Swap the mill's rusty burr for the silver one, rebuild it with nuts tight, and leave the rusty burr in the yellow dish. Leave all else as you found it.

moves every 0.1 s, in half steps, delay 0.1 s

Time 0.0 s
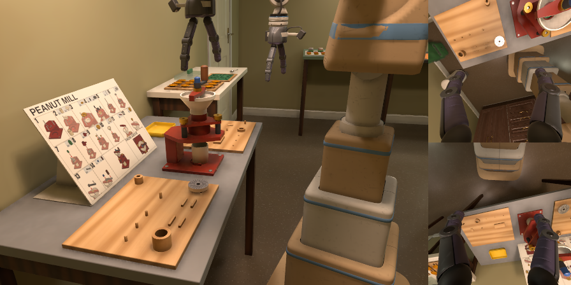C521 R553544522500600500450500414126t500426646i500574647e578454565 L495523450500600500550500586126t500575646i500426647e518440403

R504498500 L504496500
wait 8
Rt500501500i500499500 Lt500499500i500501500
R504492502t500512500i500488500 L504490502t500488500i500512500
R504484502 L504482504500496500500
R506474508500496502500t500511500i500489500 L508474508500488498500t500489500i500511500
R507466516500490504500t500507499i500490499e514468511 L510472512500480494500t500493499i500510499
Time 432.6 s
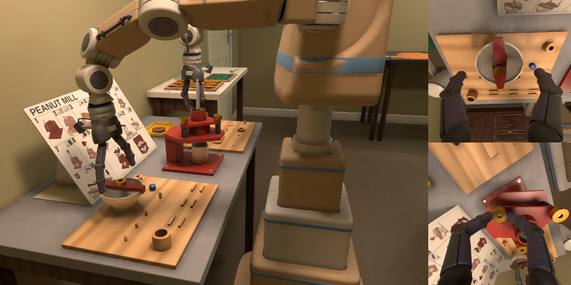C521 R485571515500600499571500429023t500480646i500519646e517480555 L441588431510599498525500597126t500572646i500428647e482493416

R503498503502422500500
R502498500500400500500
R502498501500398500500
R502498501500404500500i500502500
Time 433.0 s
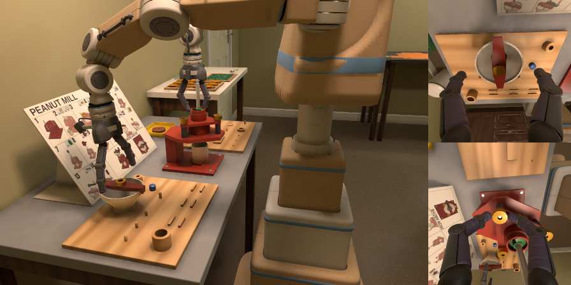C521 R485571515500600500598500482029t500476646i500522646e517476553 L441589431510599498525500597126t500572646i500428647e482494416

R504498501500404500500t500499500
R504496501500412500500
R504496501498446500500
R502496501498480500500
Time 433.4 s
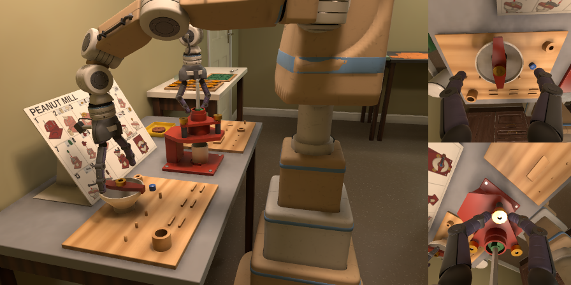C521 R485571515500600500589500546032t500476646i500524646e518473551 L441588431510599498525500597126t500572646i500428647e482494416

R503498503
hold
Rt500504500i500495500
hold
R502498501t500504500
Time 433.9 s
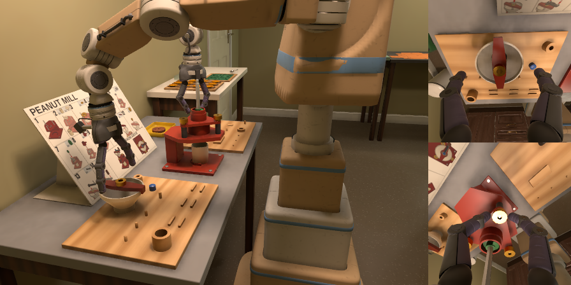C521 R485571515500600500587500549029t500477646i500522646e518473551 L441588431510599498525500597126t500572646i500428647e482494416

R502498501500502502500t500504500i500495500
R502498501500508502500t500504500i500501500
R502498501500526500500t500501500i500498500
R502498501500546500500t500510496i500482493e498508499
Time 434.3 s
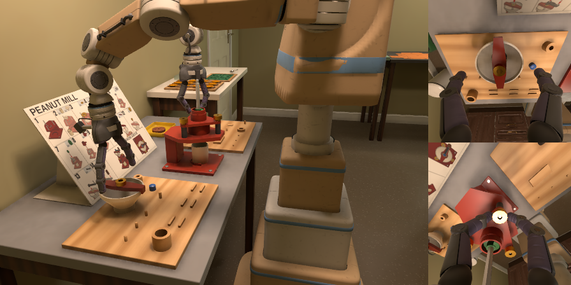C521 R485571515500600500589500545024t500480646i500521647e518474551 L441588431510599498525500597126t500572646i500428647e482494416

R502498501500568500500t500521490i500466483
R502496501500576500500t500528485i500458474
R503496503500552500500i500459475
Rt500528485i500460476
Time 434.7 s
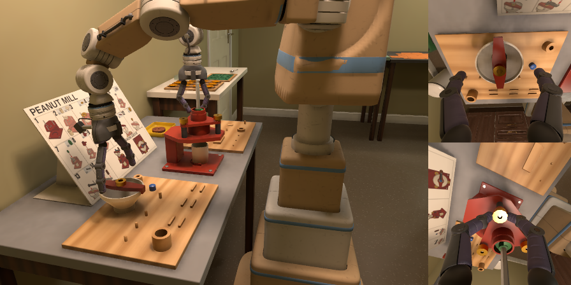C521 R485571515500600500600500500020t500482645i500518646e517476552 L441589431510599498525500597126t500572646i500428647e482494416

Rt500527486
hold
R502496501500504500500
R502496501500528500500
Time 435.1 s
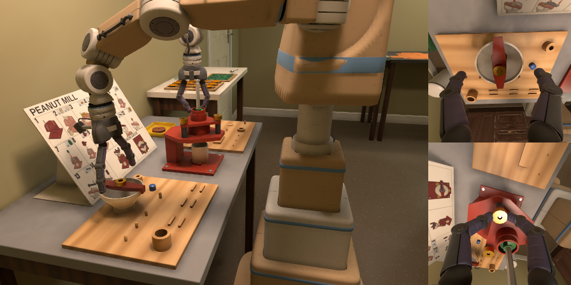C521 R485571515500600500600500496019t500482645i500518646e517476552 L441588431510599498525500597126t500572646i500428647e482494416

R505496503500548500500
R504496501500536500500
R502496501500514500500
hold
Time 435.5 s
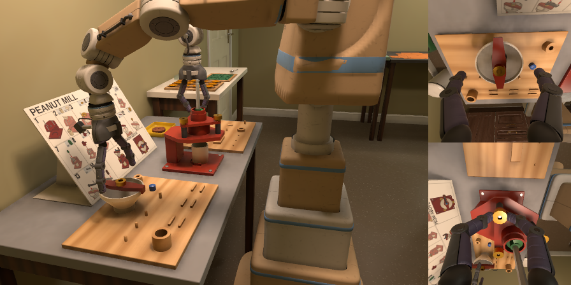C521 R485571515500600500596500473019t500482645i500518646e517478553 L441588431510599497525500597126t500572646i500428647e482494416

hold
Rt500514495i500478491 L506506501
Rt500501500i500499500 L506518499
Rt500498500i500502500 L508528498
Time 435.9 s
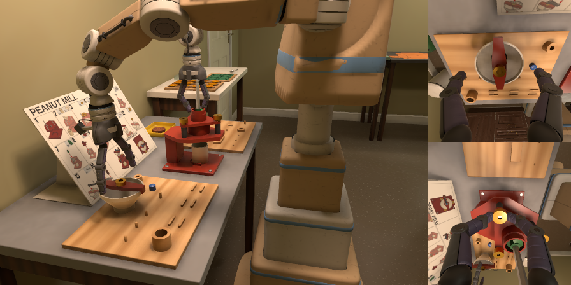C521 R485571515500600500596500473021t500482645i500519646e517478553 L441591431510599497525500597126t500572646i500428647e482495416

R504496501t500496500i500504500 L508534498
R504490501t500496500 L508530498
R502482501i500502500 L508522500
R502468501t500498500i500502500 L507510502
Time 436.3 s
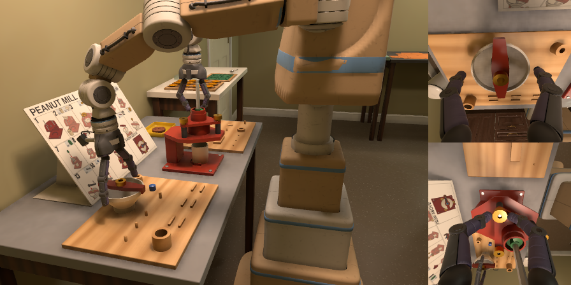C521 R485569515500600500596500473029t500477645i500522646e517477553 L442598431511599498525500597126t500572646i500428647e482500417

R504460501t500498500i500502500
R504464501t500498500i500502500
R505476503i500502500
R505488503t500498500
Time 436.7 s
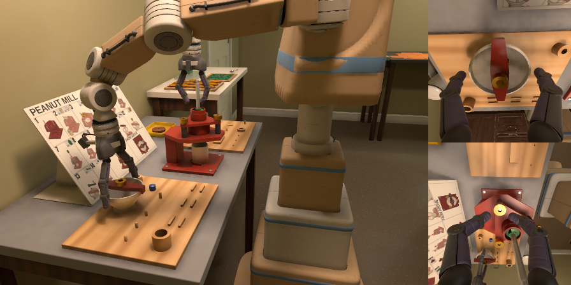C521 R485563515500600500596500473033t500475645i500524646e518472554 L442598431510599498525500597126t500572646i500428647e482501418

R502494501
hold
hold
hold
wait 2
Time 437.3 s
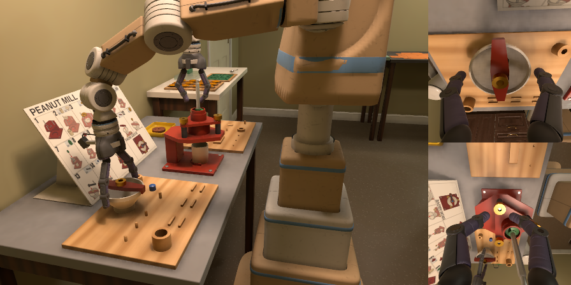C521 R485562515500600500596500473035t500474645i500525646e518472554 L442598431510599498525500597126t500572646i500428647e482501418

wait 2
Rt500498501i500503501
Rt500486505i500514504
Rt500473505i500531504
Rt500460501i500542500
Rt500465496i500537496
Rt500477495
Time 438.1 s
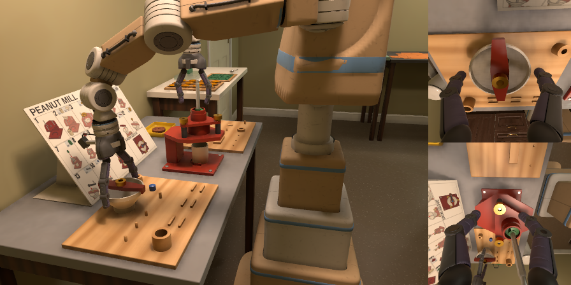C521 R485562515500600500596500473101t500441650i500558650e518472554 L442598431510599498525500597126t500572646i500428647e482501418

Rt500490497i500510497
hold
hold
hold
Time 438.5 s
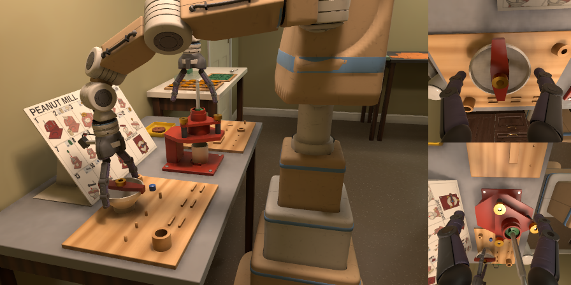C521 R485562515500600500596500473126t500426646i500574646e518472554 L442598431510599498525500597126t500572646i500428647e482501418

R503500505t500512500i500488500 Lt500494500i500505500
R503502512499498502500
R506508523499494502500t500511500i500488500 L505494503
R506514533498492500500t500508499i500489499 Lt500497500i500504500
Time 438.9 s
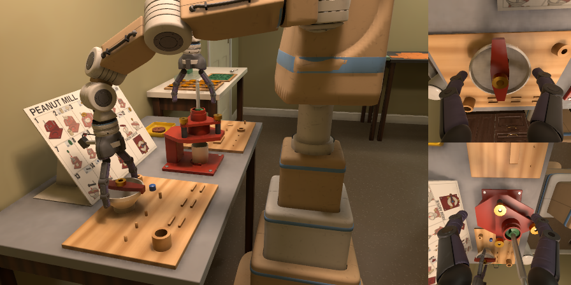C521 R485563517499600500597500474110t500436646i500563647e518473556 L442598431510599498525500597118t500567646i500433647e482501418

R505520544500490500500t500506500i500489500 L506496501t500498500i500504500
R504526550498488500500t500506500i500488500 Lt500498500i500504500
R506530556498484500500t500506500i500488499 Lt500497500i500504500
R505532563498484500500t500507500i500488495e506510542 Lt500497500i500504500
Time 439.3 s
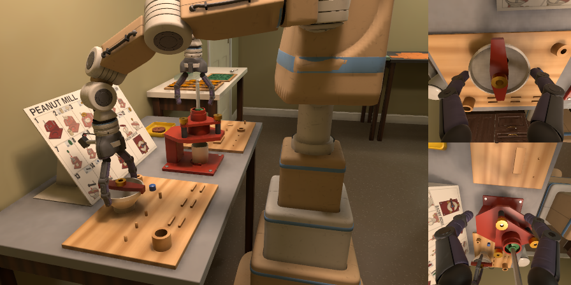C521 R485568526499600498598500482091t500444646i500551647e519475565 L442598431510599498525500597110t500564646i500437647e482500417

R505530563498484500500t500507500i500488491 Lt500497500i500504500
R505528563498484500500t500508500i500486485 Lt500501500i500501500
R505530561498484500500t500508497i500488488 Lt500487502i500521502
R505532561498484500500t500508494i500489492 L504494501t500472501i500543498
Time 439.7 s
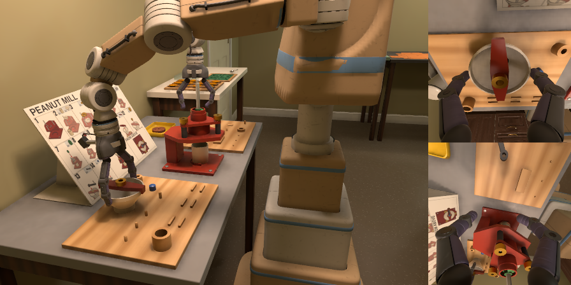C521 R485575540500600497600500494065t500453646i500534635e521477575 L442598431510599498525500597108t500563646i500438647e482500417

R505532563498484500500t500508491i500490498 L504488501t500460498i500558491
R505530563498486500500t500511488i500494499 L506480501i500557491
R505532563498484500500t500511489i500495500e511534538 L506468499t500459497i500558489
R503530561498484500500t500510493i500498500e513542538 L506462499
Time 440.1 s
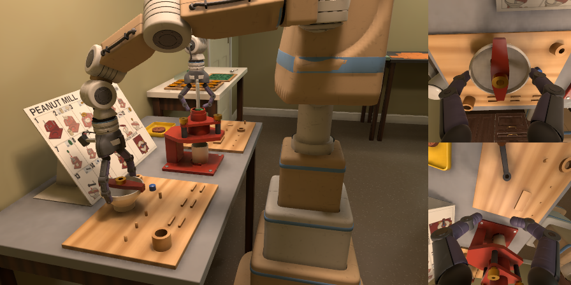C521 R486584554500600495600500508040t500467633i500523631e524482583 L442595431510599497525500597102t500560647i500441647e482498416

R505530561498484500500t500507497e514538532 L504462499
R505532563498484500500t500506499e513532528 L506470499
R503530561498484500500t500505500e510532522 L504480501
R506532558500486500500t500504500e511536518
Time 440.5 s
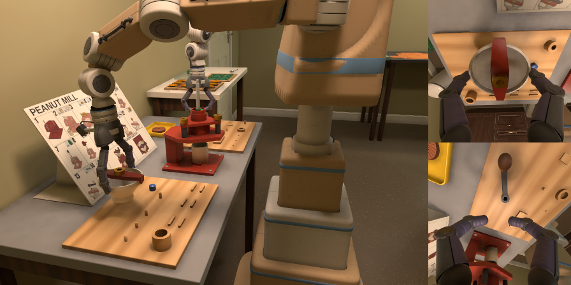C521 R486590566501600494598500518031t500474630i500522631e527490591 L442589431510599498525500597102t500560647i500441647e482494414

R504536549500488500500e508536508
R504540540500490500500e505540503
R504538524500494502500e500538498
R503532512500496502500
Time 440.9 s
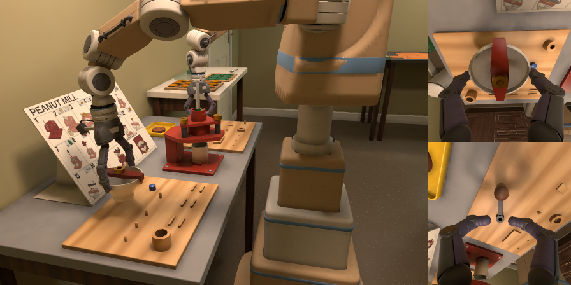C521 R486599576502600493596500527028t500477630i500522631e529497593 L442589431510599497525500597102t500560647i500441647e482494414

R503524503
R502512500
R502504500
hold
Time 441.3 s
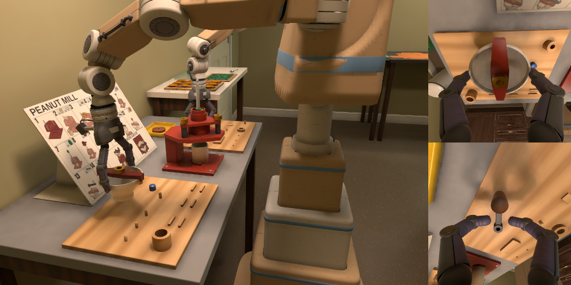C521 R486604577502600493596500528028t500477630i500522631e528500592 L442589431510599497525500597102t500560647i500441647e482494415

hold
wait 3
R503496497 L503496497
hold
hold
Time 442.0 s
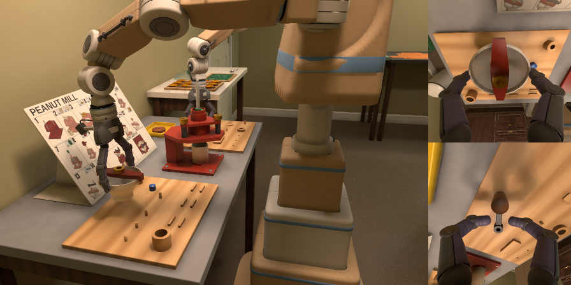C521 R486604577502600493596500528028t500477630i500522631e528500592 L442589431510599497525500597102t500560647i500441647e482494415

hold
L506484501
L509468504500496500500
L519450520500486500500
L529440536500474500500
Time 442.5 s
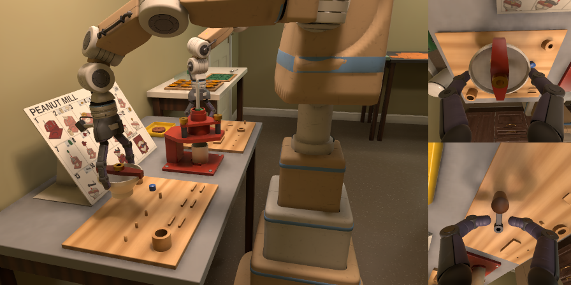C521 R486604577502600493596500528028t500477630i500522631e528500592 L443585432510599498522500597102t500560647i500441647e482490413

L539436548500468500500
L542438554500464500500
L542440555501462498500e504466507
L542442554501462498500e506458515
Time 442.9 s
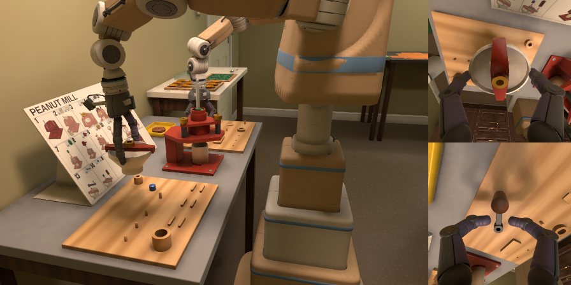C521 R486604577502600493596500528028t500477630i500522631e528500592 L450573443510600500498500600102t500560647i500441647e483482410

L542440555500462498500e508454517
L545440557500460498500e509456520
L542442555502462500500e509462518
L540442554502462500500e511462520
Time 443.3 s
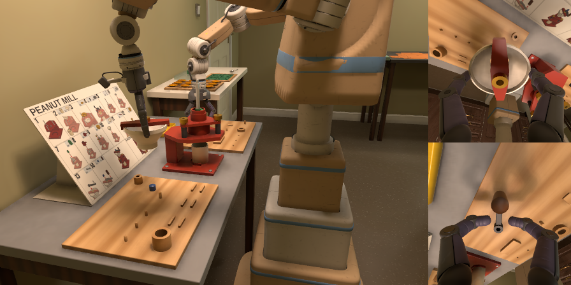C521 R486604577502600493596500528028t500477630i500522631e528500592 L459560455510599503470500595102t500560647i500441647e485472412

L542442552501462498500e513462526
L542440555500462498500e516458531
L542442555500462498500e514466532
L542442555502462500500e516466531
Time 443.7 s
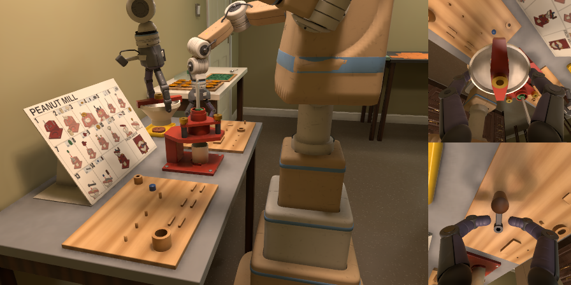C521 R486604577502600493596500528028t500477630i500522631e528500592 L467548467509599506444500583102t500560647i500441647e488463417

L540442554502462500500e520464532
L542440554502462500500e521466536
L542440554500462498500e524464539
L542440555500462498500e527464543
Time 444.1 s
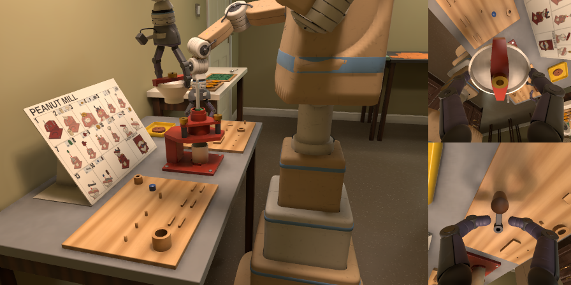C521 R486604577502600493596500528028t500477630i500522631e528500592 L476536479506599509423499564102t500560647i500441647e493455424

L541442556502462500500e527470543
L540442554502462500500e533468541
R501496498 L542442554502462500500e538468544
L539450550500464500500e536474545
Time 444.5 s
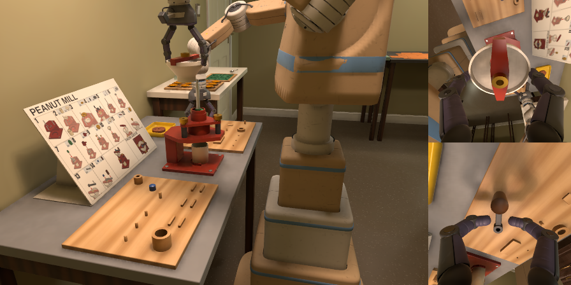C521 R486604577502600493596500528028t500477630i500522631e528500592 L484524492504599511408499540102t500560647i500441647e500447432

L532482537500472500500e523488535
L523514527502480500500e504506524
L511540512502490500500e486524512
L504556501e477532508
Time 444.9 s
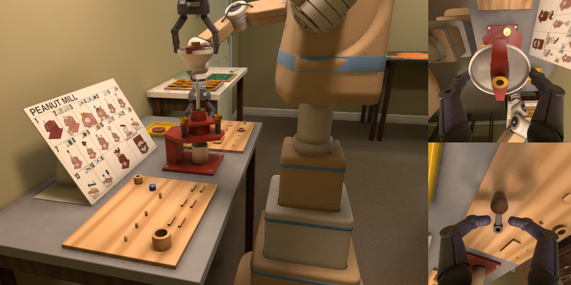C521 R487604577502600493596500528028t500477630i500522631e528500592 L490523500501599512402499522102t500560647i500441647e502447438

L501560496
L503558495
L503546497
L503534497
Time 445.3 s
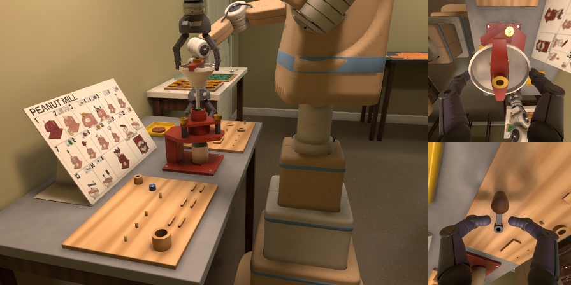C521 R486604577502600493596500528028t500477630i500522631e528500592 L490536500502599512402499522102t500560647i500441647e497454438

L503516497
hold
hold
L501496496
hold
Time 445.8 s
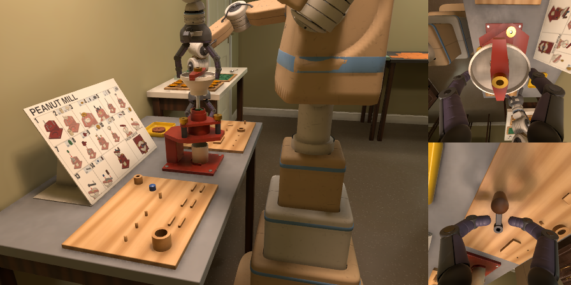C521 R486604577502600493596500528028t500477630i500522631e528500592 L490540500502599512402499522102t500560647i500441647e496456438

L499500496
L499506496
L499512496
L499516496
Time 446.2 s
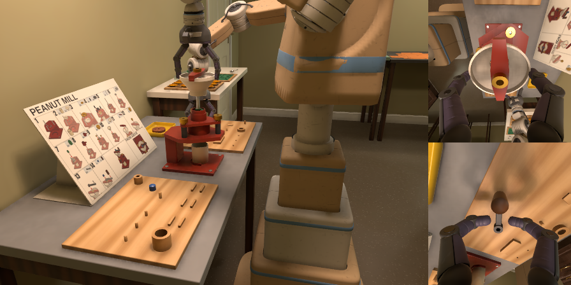C521 R486604577502600493596500528028t500477630i500522631e528500592 L489541500502599512402499522102t500560647i500441647e496457438

L501518496
L501518498
L501518498498498500500
L501518496
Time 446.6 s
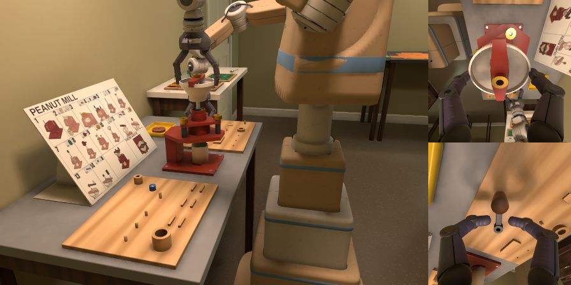C521 R486604577502600493596500528028t500477630i500522631e528500592 L489546500502599512402499522102t500560647i500441647e494459439

L503520495500500500500
L503520495
L501518498
L501514498
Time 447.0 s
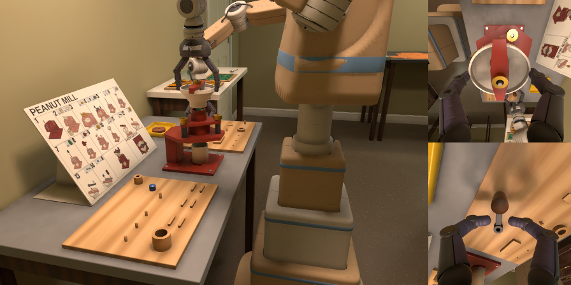C521 R486604577502600493596500528028t500477630i500522631e528500592 L489551500502599511402499521102t500560647i500441647e493462440

L503510497
L501508498
L501504498
hold
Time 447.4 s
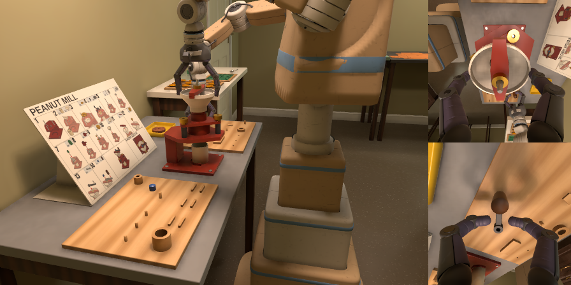C521 R486604577502600493596500528028t500477630i500522631e528500592 L489554500502599511402499521102t500560647i500441647e492464440

hold
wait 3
L499496494
hold
hold
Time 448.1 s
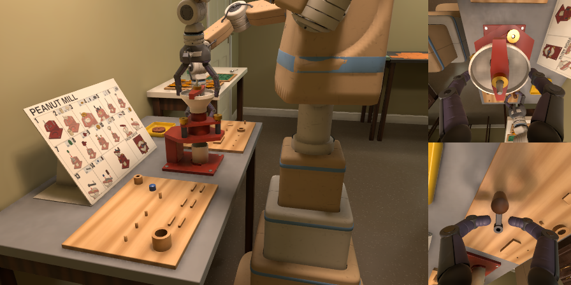C521 R486604577502600493596500528028t500477630i500522631e528500592 L488554500502599511402499521102t500560647i500441647e492464440

hold
hold
L503500497t500449492i500573478
L501504498t500447490i500576475
L501506498t500446490i500577474
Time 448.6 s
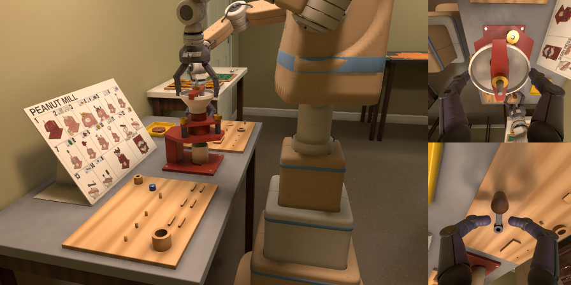C521 R486604577502600493596500528028t500477630i500522631e528500592 L488554500502599511402499521102t500559646i500441647e492464440

L503508497
L501510498
L501514496
L501518496
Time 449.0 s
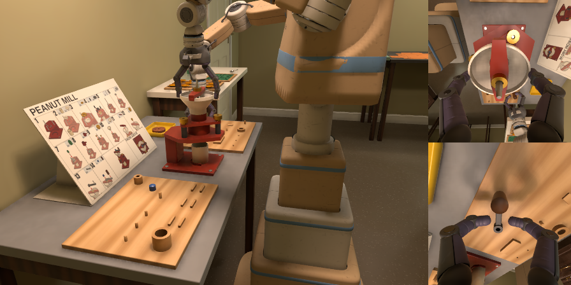C521 R487604577502600493596500528028t500477630i500522631e528500592 L489555500502599512402499521102t500559646i500441647e492465440

L501522496
L501524496
L501524496
L503522495
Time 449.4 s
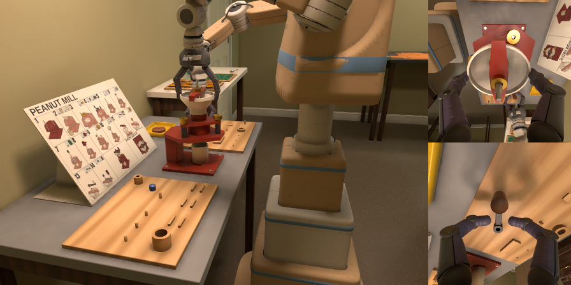C521 R487604577502600493596500528028t500477630i500522631e528500591 L488556500502599512402499521102t500558646i500440646e492466441

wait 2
R501504498 L503514495t500472500i500544498
R501514498 L503506495t500499500i500500501
R503524495 L503500495t500502500i500498500
R503530495 L503494495t500504500i500496500
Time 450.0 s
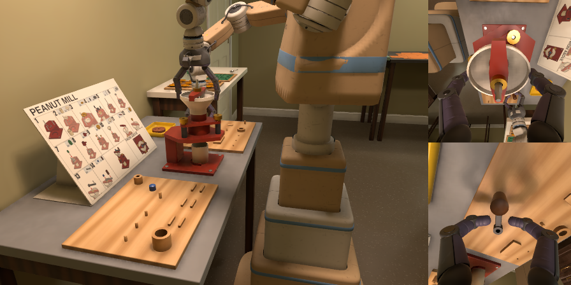C521 R486606577502600493596500528028t500477630i500522631e528503590 L488556500502599511402500521105t500559646i500438647e492466441

R503528495 L503492495t500511499i500491500
R503522495 L503492497t500515499i500487500
R503514497 Lt500510500i500491500
R503508497 Lt500503500i500499500
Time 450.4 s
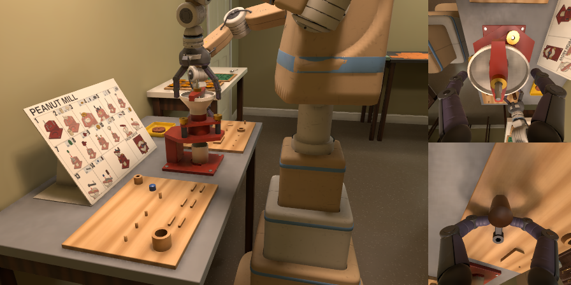C521 R486613576502600493596500528028t500477630i500522631e527507588 L488555500502599511402499521126t500572645i500426646e492465441

Lt500498501i500504500
hold
L501490496i500501500
L502480493
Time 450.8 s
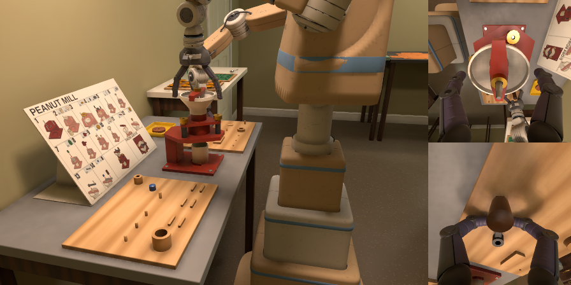C521 R487614576502600493596500528028t500478630i500522630e527507588 L488555500502599511402499521126t500572646i500429647e492465440

L502464493
L502456493
L502462493
L501472494
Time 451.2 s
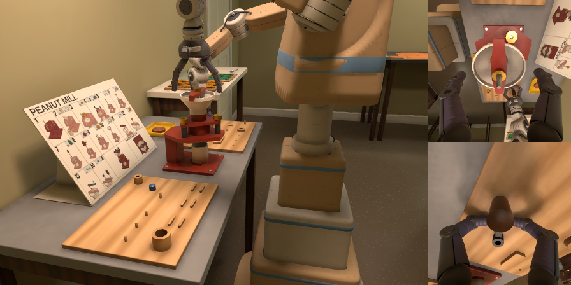C521 R487614576502600493596500528028t500478630i500522630e527507588 L488548499502599511402499521126t500572646i500428647e493460438

L501484496
hold
hold
Rt500503500i500495500 L501492498t500494500i500506500
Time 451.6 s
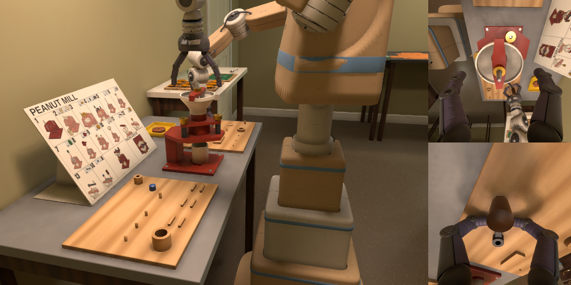C521 R487614576502600493596500528028t500478630i500522630e527507588 L488545498502599511402499521126t500572646i500428647e494459438

L501486496t500488500i500512500e506490501
Rt500503500 L498482490i500512500
R504498499t500503500i500495500 L493480481t500491500i500511500
Rt500503500i500495500 L488490468500498500500t500494500i500511500
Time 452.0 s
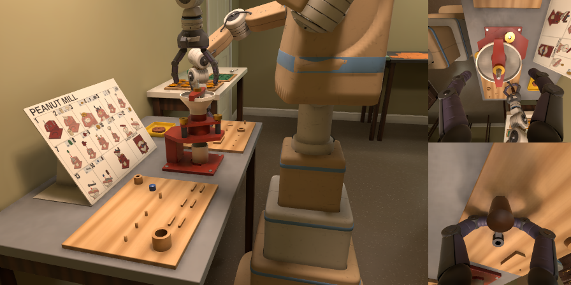C521 R487614576502600493596500528020t500481630i500517630e527507588 L487542497502599511402499521102t500560646i500441647e495457436

Rt500503500 L482504459t500495500i500511500
Rt500503500i500495500 L475514450t500495500i500511500
Rt500503500i500495500 L471520441502498500500t500494500i500511500
Rt500504500i500500501 L470522437t500492500i500512500
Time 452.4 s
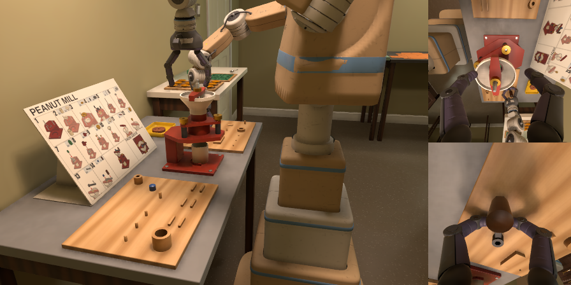C521 R487614576502600493596500528012t500484630i500512630e527507588 L482545487502599512402499520083t500553646i500454647e491458427

Rt500500499i500498499 L470522435500498500500t500492500i500512500
Rt500503498i500494496 L471524439500496500500t500492500i500512500
Rt500505496i500489493 L471528441t500492500i500512500
Rt500506496i500489493 L470534444500498500500t500492500i500512500e491518463
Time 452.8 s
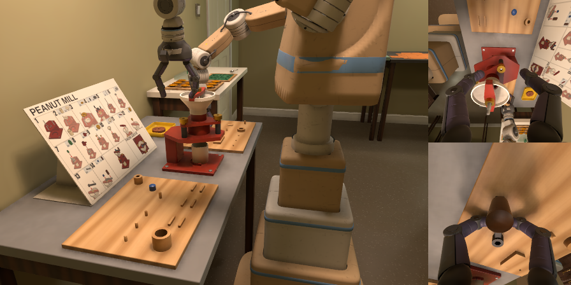C521 R487614576502600493596500528010t500485629i500511630e527507588 L475551474502599512402500518060t500543646i500467647e488462415

Rt500507497i500489495 L471538448500498500500t500490500i500505500
L472542451t500488500i500506500
R502494500 L473546457500498502500t500488500
R502488500 L474550461500496502500t500499499i500504499
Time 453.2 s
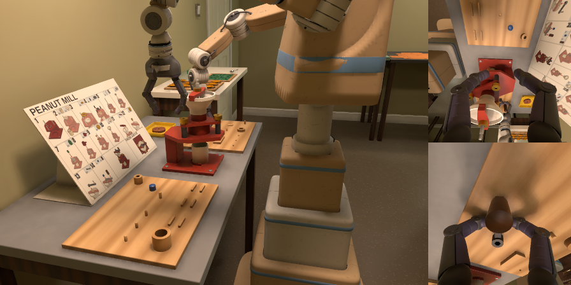C521 R487614576502600493596500528009t500485629i500511630e527507588 L468560464502599513401500517039t500530646i500475647e486467408

R502482500i500489494 L475556465t500495498i500510497
R504470499 L478558470500498500500t500497499i500503499
R504462499 L479560474t500490499i500509498
R502464500 L480560478502498501500t500488498i500513496
